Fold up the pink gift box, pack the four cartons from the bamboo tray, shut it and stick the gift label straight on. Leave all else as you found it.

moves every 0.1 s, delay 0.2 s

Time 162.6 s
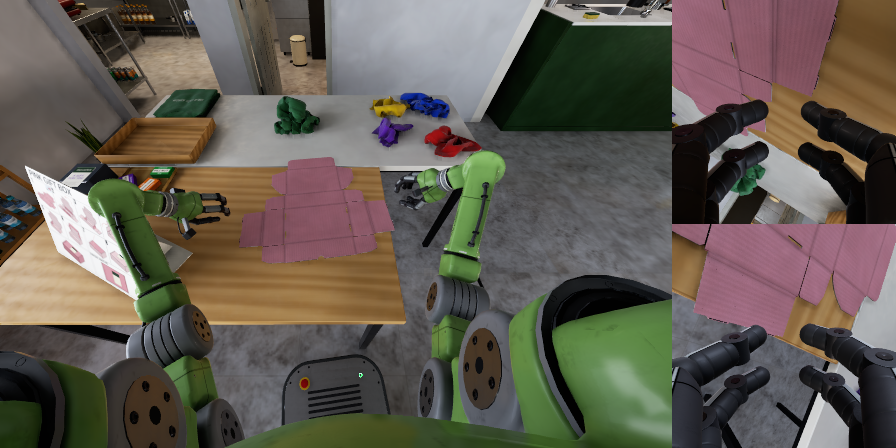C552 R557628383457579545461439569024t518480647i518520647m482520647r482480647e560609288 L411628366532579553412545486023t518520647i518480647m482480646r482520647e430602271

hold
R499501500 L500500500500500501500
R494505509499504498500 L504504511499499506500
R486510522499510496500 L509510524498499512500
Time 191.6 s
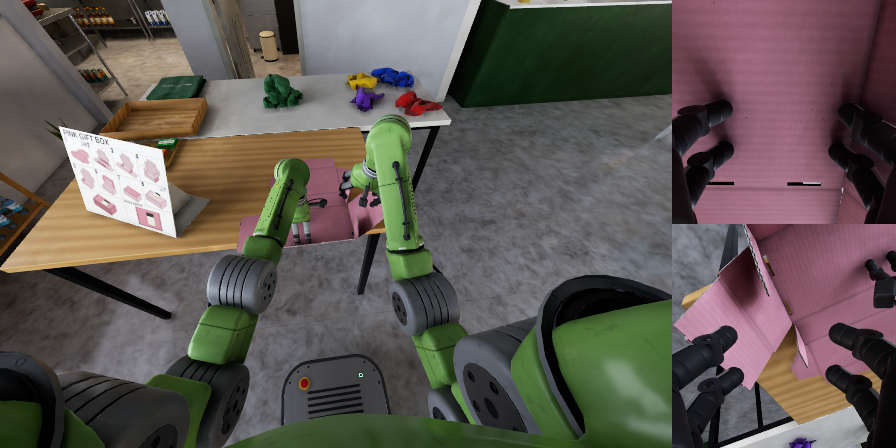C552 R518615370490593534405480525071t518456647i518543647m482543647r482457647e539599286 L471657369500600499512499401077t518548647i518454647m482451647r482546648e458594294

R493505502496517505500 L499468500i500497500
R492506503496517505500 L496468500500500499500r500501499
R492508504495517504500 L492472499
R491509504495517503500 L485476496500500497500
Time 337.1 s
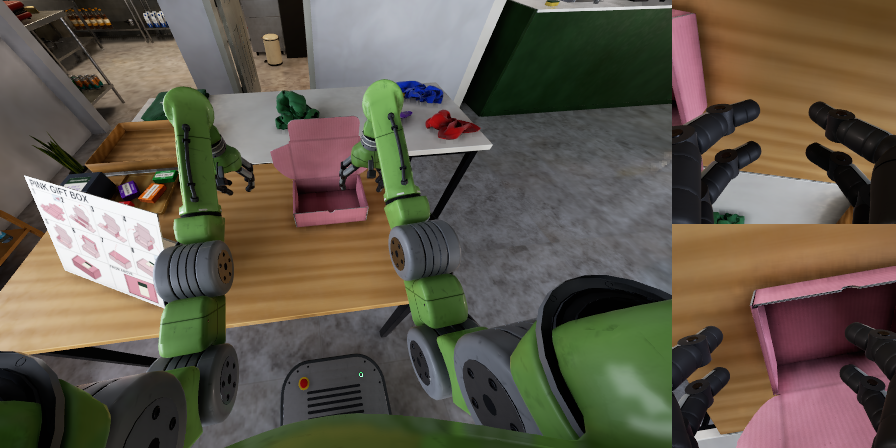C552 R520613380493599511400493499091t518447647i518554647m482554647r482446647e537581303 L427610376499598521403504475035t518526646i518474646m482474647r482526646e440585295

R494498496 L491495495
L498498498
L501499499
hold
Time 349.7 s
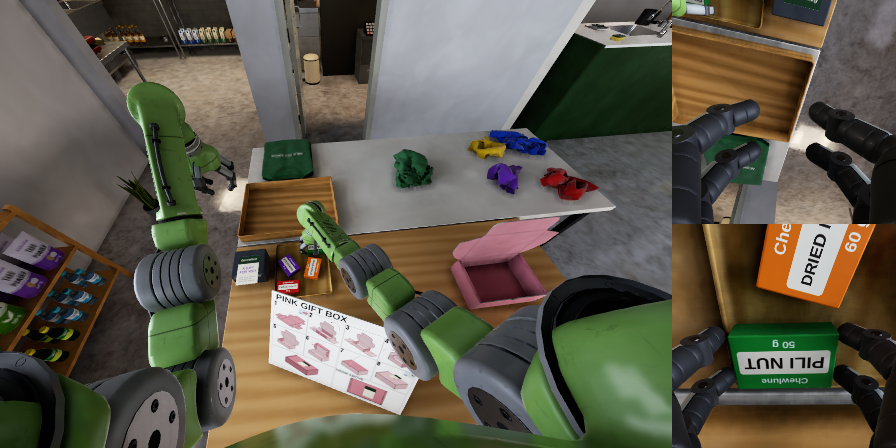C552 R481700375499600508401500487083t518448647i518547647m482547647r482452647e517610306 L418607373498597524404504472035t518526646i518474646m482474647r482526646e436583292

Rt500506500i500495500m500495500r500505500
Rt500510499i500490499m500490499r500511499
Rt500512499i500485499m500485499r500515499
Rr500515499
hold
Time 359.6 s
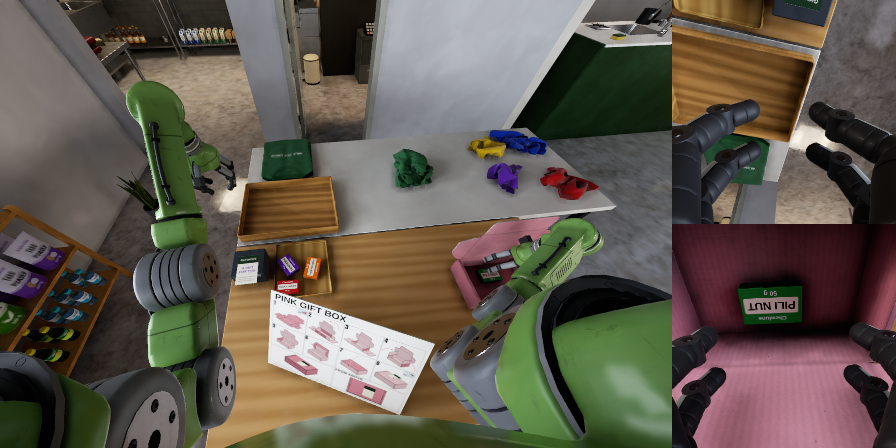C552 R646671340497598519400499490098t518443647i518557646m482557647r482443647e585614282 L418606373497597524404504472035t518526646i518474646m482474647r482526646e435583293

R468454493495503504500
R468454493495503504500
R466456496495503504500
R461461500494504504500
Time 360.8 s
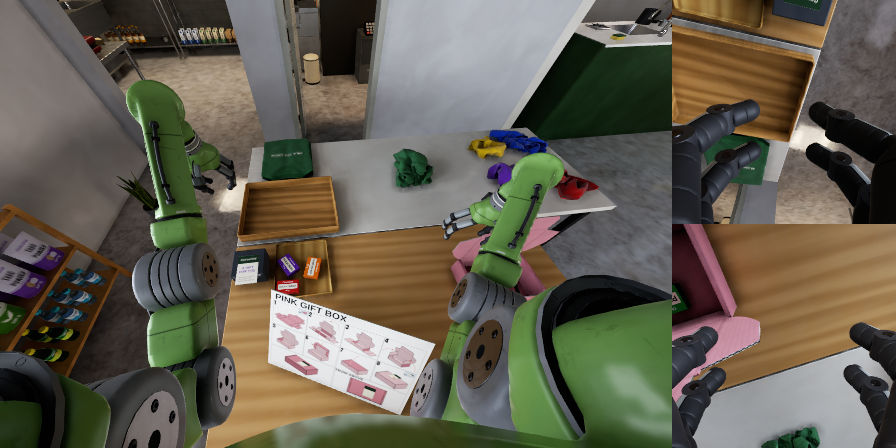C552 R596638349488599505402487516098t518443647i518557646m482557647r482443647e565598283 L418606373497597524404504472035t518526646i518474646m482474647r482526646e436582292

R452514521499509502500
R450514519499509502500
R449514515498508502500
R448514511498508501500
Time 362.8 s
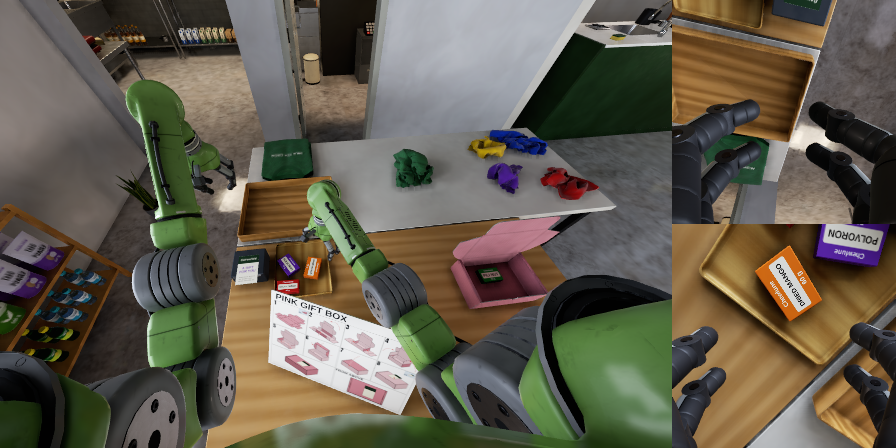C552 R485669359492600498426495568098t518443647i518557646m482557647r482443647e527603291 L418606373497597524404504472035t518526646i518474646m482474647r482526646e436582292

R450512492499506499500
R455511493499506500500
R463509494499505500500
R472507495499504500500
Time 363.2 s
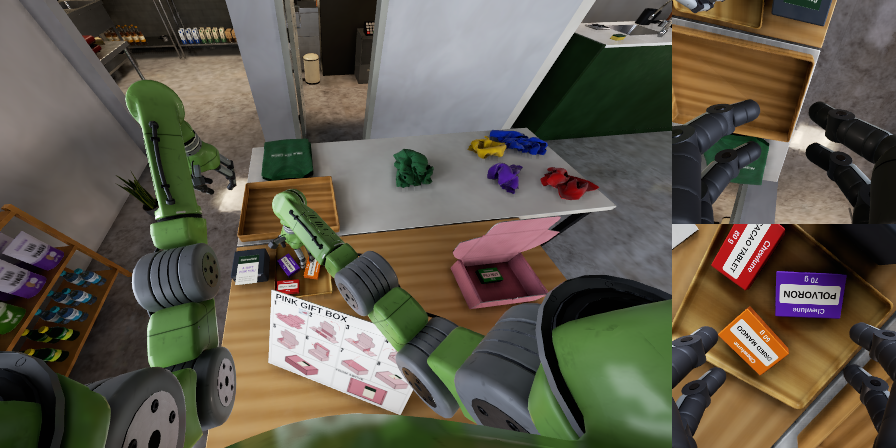C552 R463675355495600496433499574098t518443647i518557646m482557647r482443647e513600297 L418606373497597524404504472035t518526646i518474646m482474647r482526646e436582292

R483503496
R494500498
hold
hold
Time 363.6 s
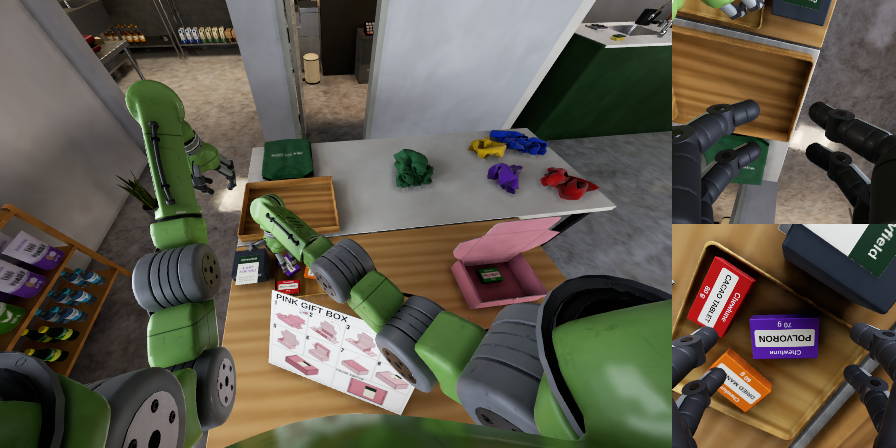C552 R450678353495600495438501578098t518443647i518557646m482557647r482443647e504596301 L418606373498597524404504472035t518526646i518474646m482474647r482526646e437582292

hold
hold
hold
R503500500
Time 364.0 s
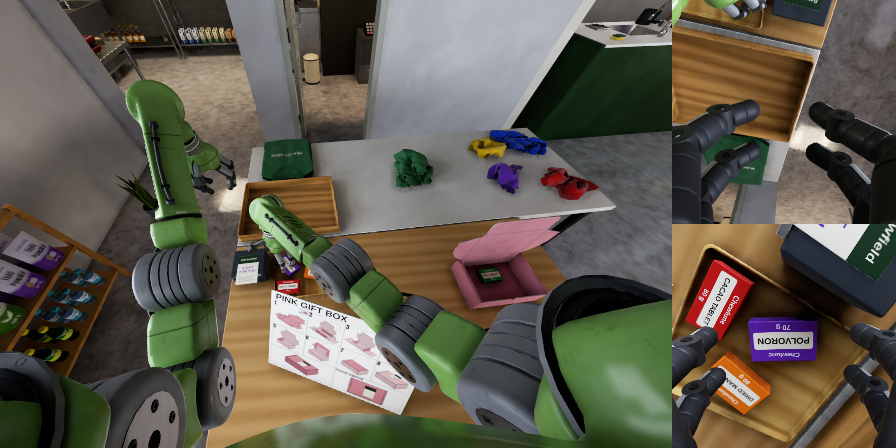C552 R449678353495600495438500578098t518443647i518557646m482557647r482443647e503597301 L418606373497597524404504472035t518526646i518474646m482474647r482526646e436582292

hold
hold
hold
R505513501
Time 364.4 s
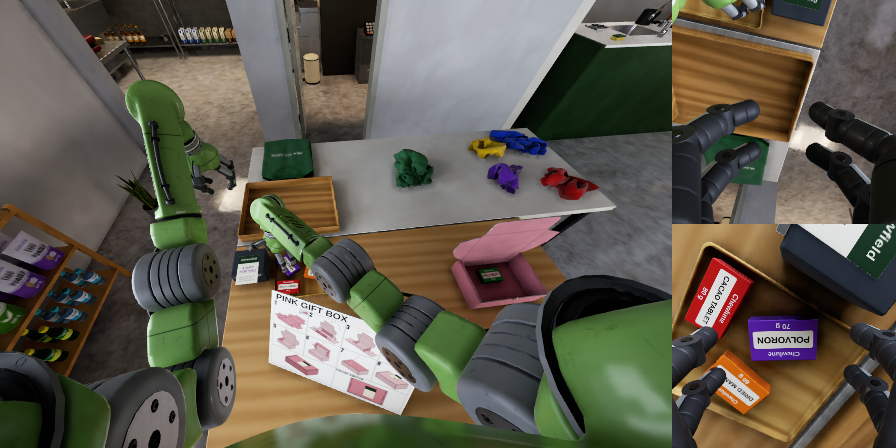C552 R450679354495600495438501578098t518443647i518557646m482557647r482443647e504597301 L418606373498597524404505472035t518526646i518474646m482474647r482526646e437582292

R508527504
R509532505
R507530505
R505526502
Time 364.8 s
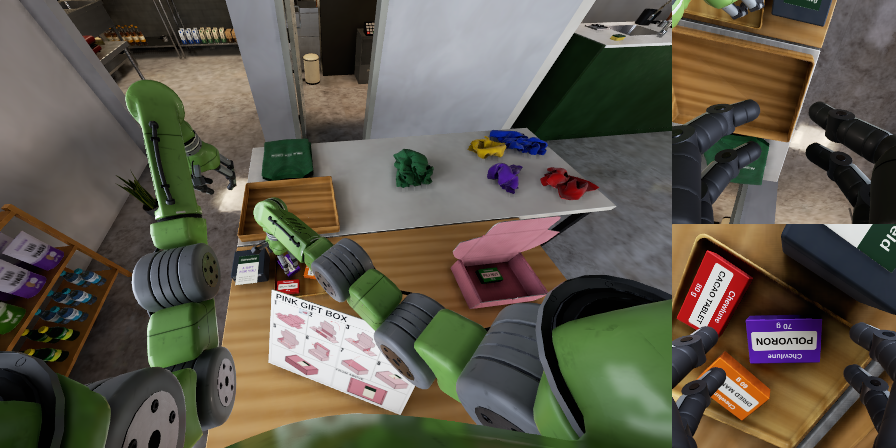C552 R451685355495600495438501578098t518443647i518557646m482557647r482443647e503599303 L418606373498597524404504472035t518526646i518474646m482474647r482526646e437582292

R503519500
R502514499
R502510498
R501505498e501509499
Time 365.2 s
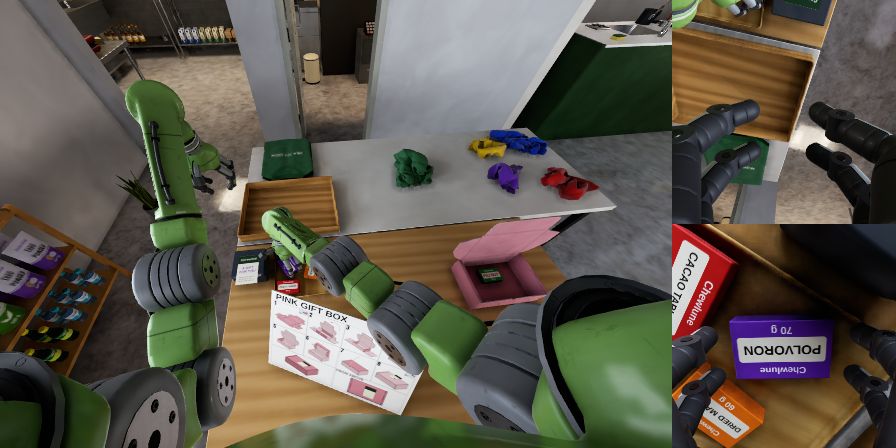C552 R453696356495600495438501578098t518443647i518557646m482557647r482443647e502601305 L418606373497597524404504472035t518526646i518474646m482474647r482526646e437582292

hold
hold
hold
hold
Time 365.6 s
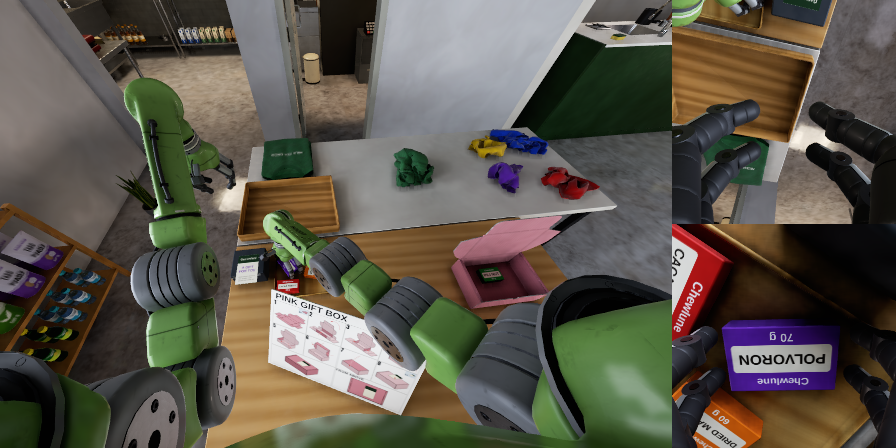C552 R453698356495600495438500578098t518443647i518557646m482557647r482443647e502603306 L418605373498597524404504472035t518526646i518474646m482474647r482526646e437582292

hold
R502498498
hold
R502498498
hold
R502499498
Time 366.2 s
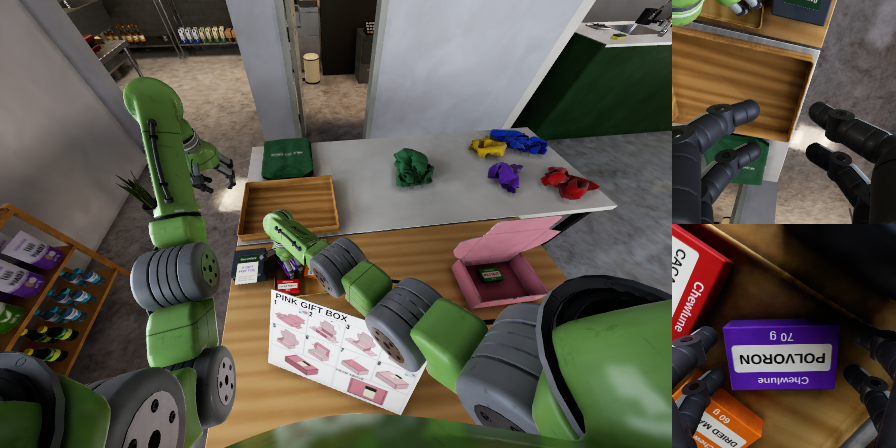C552 R453698356495600495438500578098t518443647i518557646m482557647r482443647e502603306 L418605373498597524404504472035t518526646i518474646m482474647r482526646e437582292

hold
Rt500507500i500494500m500496500r500504500
hold
Ri500494500m500496500
Ri500494500m500496500r500504500
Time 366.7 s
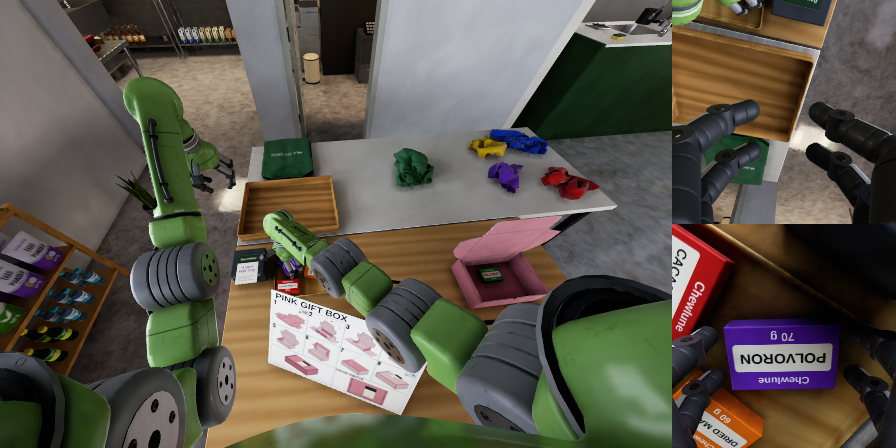C552 R453698356495600495438500578096t518444647i518556646m482556647r482444647e502603305 L418605373498597524404504472035t518526646i518474646m482474647r482526646e437582292

Ri500494500m500496500r500504500
Ri500494500m500496500r500504500
Rt500497500i500499500m500496500r500504500
Rm500496500r500499500
Rm500495500r500499500
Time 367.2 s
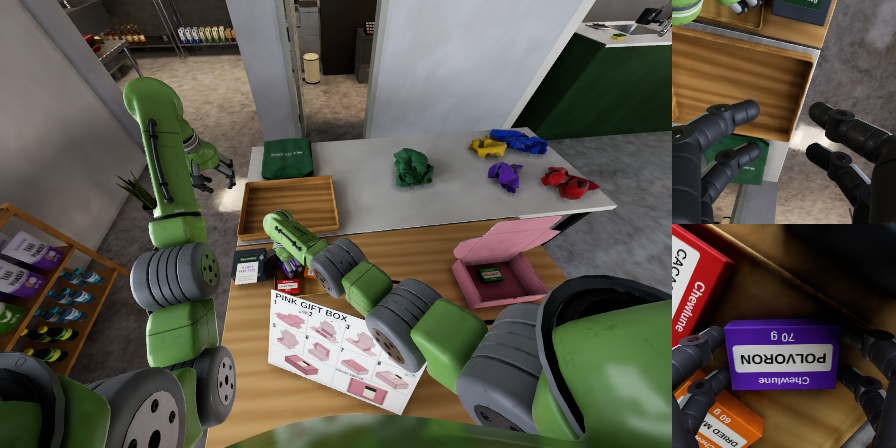C552 R453698356495600495438500578083t518449647i518548646m482550647r482449647e502603305 L418605373498597524404504472035t518526646i518474646m482474647r482526646e437582292

Rt500502500i500497500m500499500r500501500
Rt500507500i500492500m500494500r500508500
Rt500511500i500487500m500489500r500514500
Rt500511500i500485500m500485499r500516500
Ri500485500
Ri500485499
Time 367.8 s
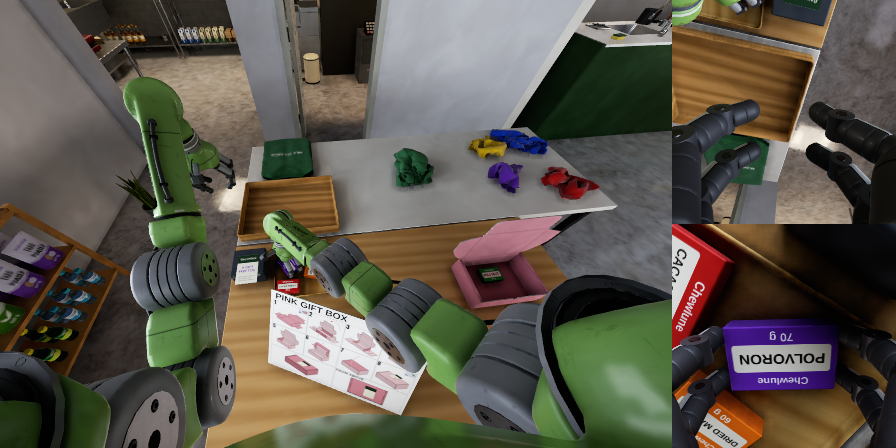C552 R453698356495600495438500578080t518450647i518546646m482547647r482451647e502603305 L418605373498597524404504472035t518526646i518474646m482474647r482526646e437582292

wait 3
R502493498
R502483498e506507494
R502469499e509507491 Le500501502
R502457498
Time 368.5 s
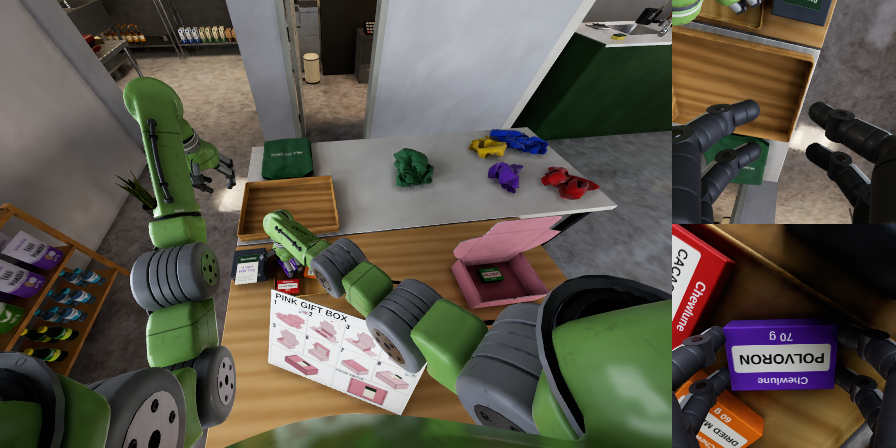C552 R453697356495600495438501578079t518450647i518546646m482546647r482451647e503603305 L418605373498597524404505472035t518526646i518474646m482474647r482526646e437582292

R510451500500499500500
R525456502500497500500
R539465504500495500500
R550474506500494499500
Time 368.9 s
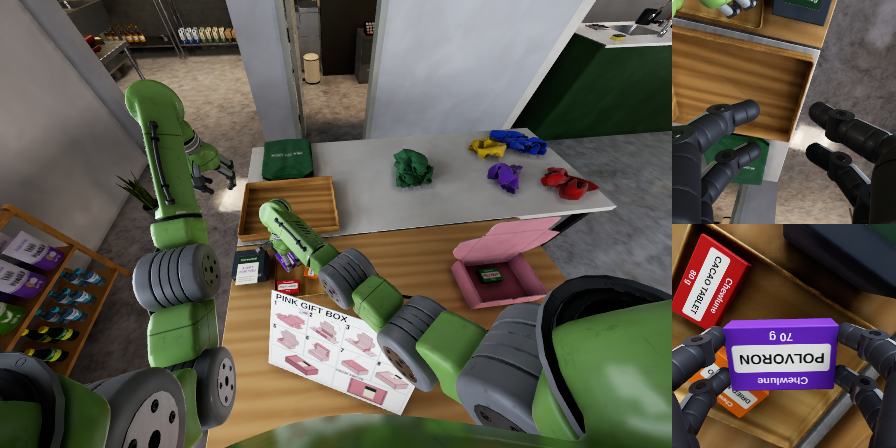C552 R455682356494600496437500578079t518450647i518546646m482546647r482451647e507606300 L418606373498597524404505472035t518526646i518474646m482474647r482526646e437583292

R554480507500493499500
R555482507500492499500
R555483506500492499500
R555482506499493499500
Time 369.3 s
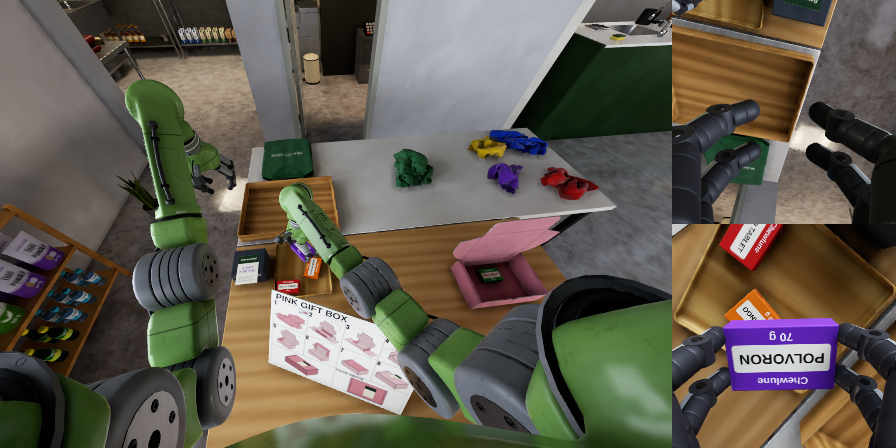C552 R473670358495600496431499572079t518450647i518546646m482546647r482451647e519607296 L418606373498597524404505472035t518526646i518474646m482474647r482526646e436583292

R555482507499493499500
R555483507500493499500
R555483507500493500500
R555482507500493499500
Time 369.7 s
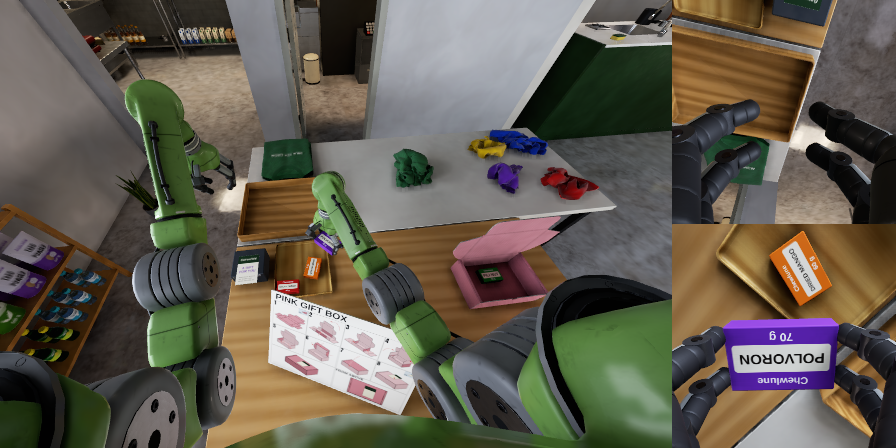C552 R496663361496600496423499564079t518450647i518546646m482546647r482451647e530607293 L418606373498597524404505472035t518526646i518474646m482474647r482526646e436583292

R555482506500492499500
R554483506500492499500
R554483506500493499500
R554483505500493499500
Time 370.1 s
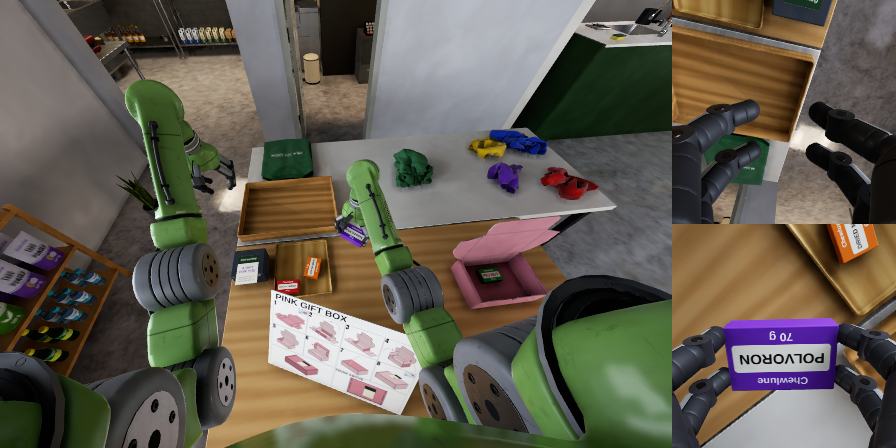C552 R519655364496600496417499555079t518450647i518546646m482546647r482451647e538606292 L418606373498597524404504472035t518526646i518474646m482474647r482526646e436583292

R554483502501492499500
R554484499501492499500
R554484495500492499500
R554485491500491500500
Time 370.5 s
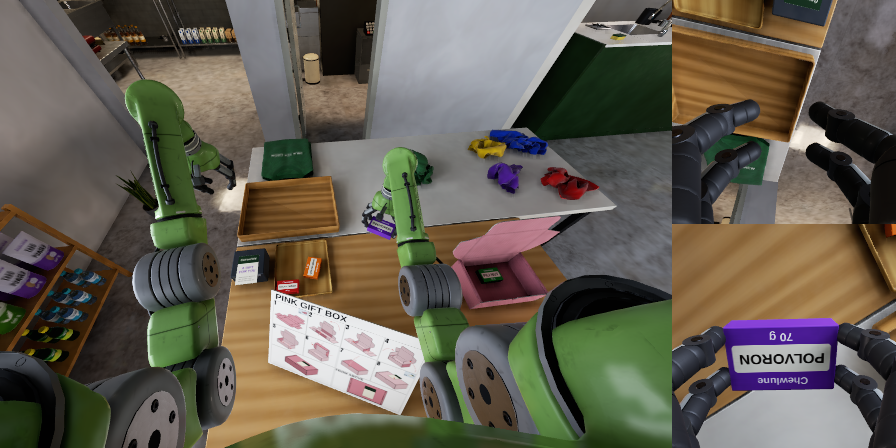C552 R542648366497600496411499545079t518450647i518546646m482546647r482451647e546603293 L418606373498597524404504472035t518526646i518474646m482474647r482526646e436583292

R553487487500491500500
R552488483500490499500
R551489479500490499500
R550490476500490499500
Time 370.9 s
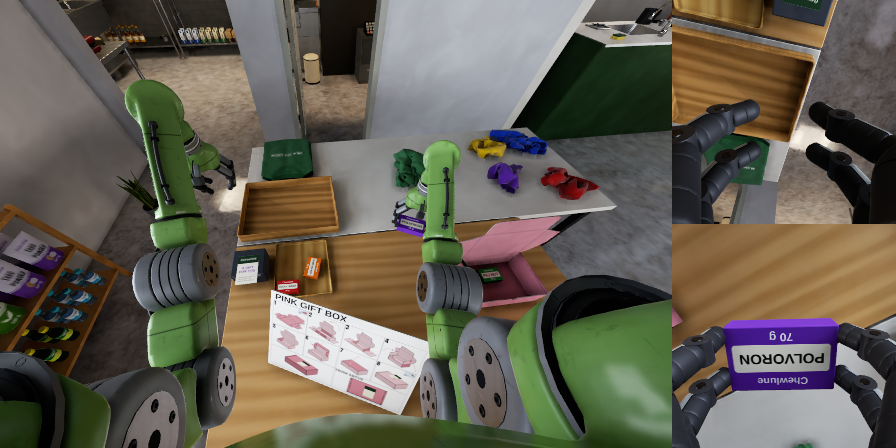C552 R566642363497600496406499533079t518450647i518546646m482546647r482451647e554600291 L418606373497597524404504472035t518526646i518474646m482474647r482526646e436583292

R549491473500490499500
R548492472500490499500
R548493473500490499500
R549495473499490499500
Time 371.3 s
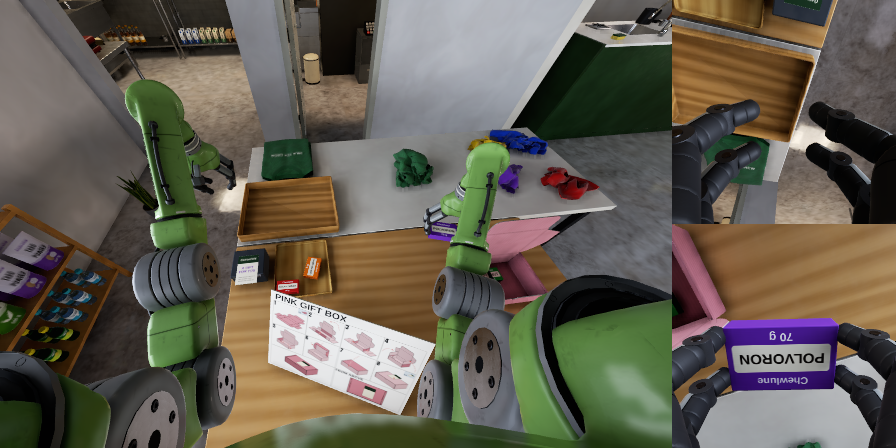C552 R587639353498600496402499518079t518450647i518546646m482546647r482451647e561599287 L418606373497597524404504472035t518526646i518474646m482474647r482526646e436583292

R549500474500491499500
R548509477500492499500
R546520480500493499500
R542529485500495499500
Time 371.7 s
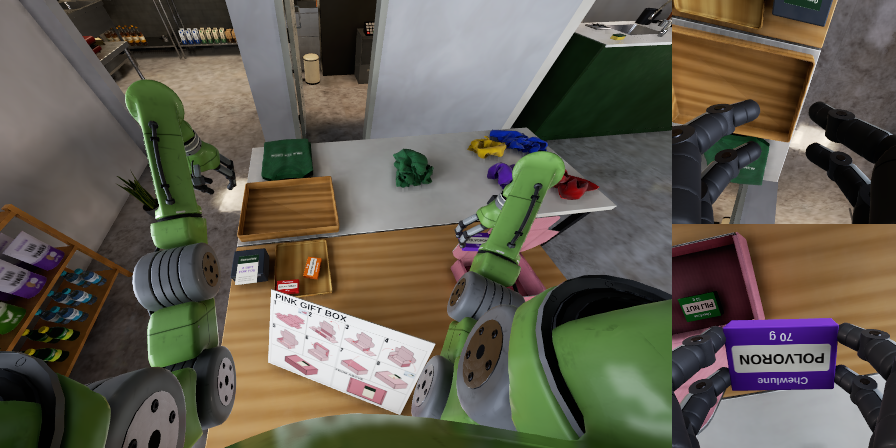C552 R608637341499600496400499504079t518450647i518546646m482546647r482451647e568600284 L418606373497597524404504472035t518526646i518474646m482474647r482526646e436583293

R540536488501497499500
R538539490501497499500
R537540490501497499500
R536539490501498499500
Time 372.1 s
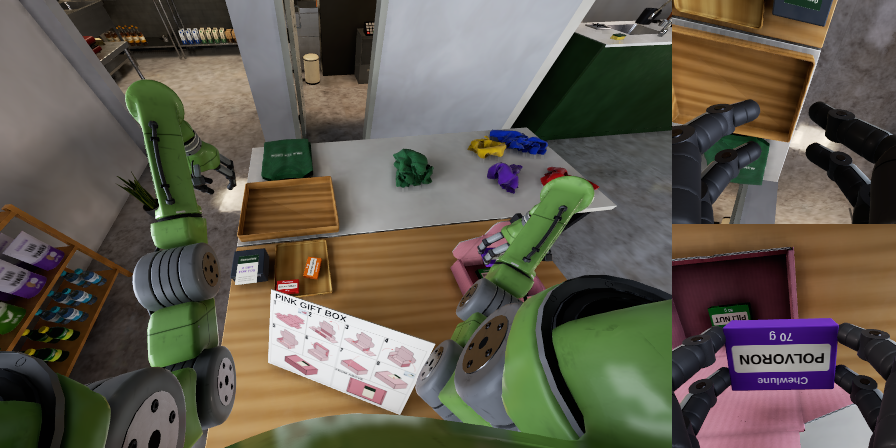C552 R627649335499600496400499495079t518450647i518546646m482546647r482451647e577610284 L418606373497597524404504472035t518526646i518474646m482474647r482526646e436583293

R534538491501498498500
R531535492501498498500
R526529493501498498500
R520522495
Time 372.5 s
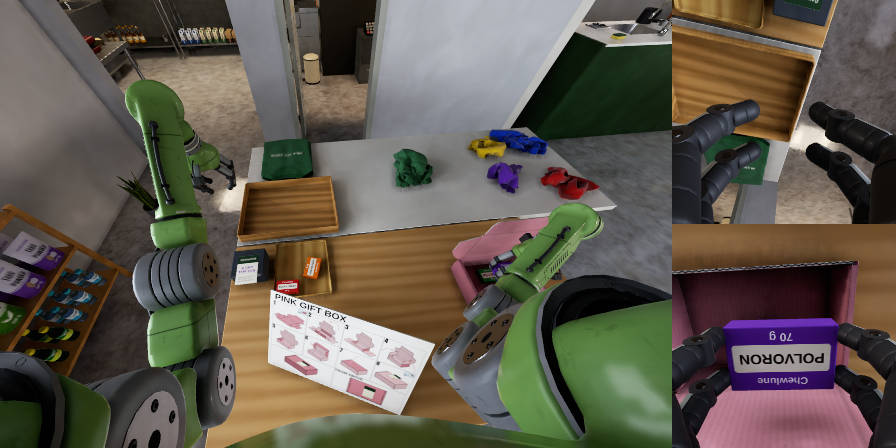C552 R643666330499600497400499491079t518450647i518546646m482546647r482451647e585619284 L418605373497597524404504472035t518526646i518474646m482474647r482526646e435583293

R512513497501499499500
R504505499
R500500500
hold
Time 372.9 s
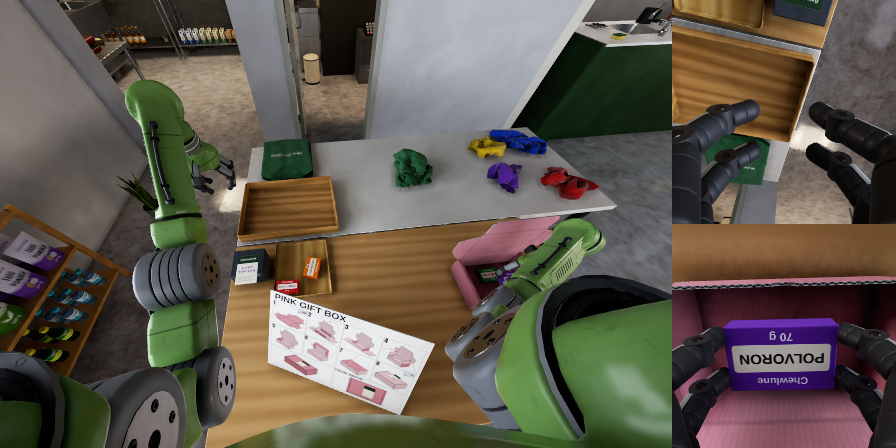C552 R652677328499600497401499489079t518450647i518546646m482546647r482451647e590619284 L418605373497597524404504472035t518526646i518474646m482474647r482526646e435583293

hold
hold
hold
R498499500
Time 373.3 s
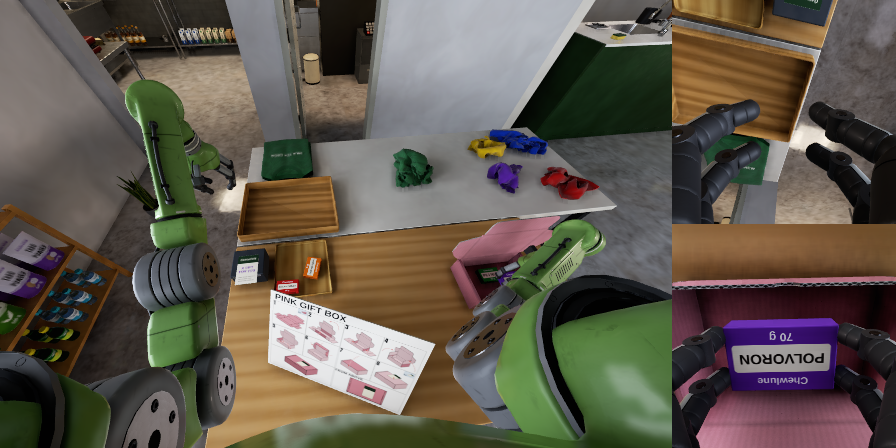C552 R653677328500600498401500489079t518450647i518546646m482546647r482451647e590619284 L418606373497597524404504472035t518526646i518474646m482474647r482526646e435583293

R497499500
hold
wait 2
R499514499498500499500
R499530500496500499500
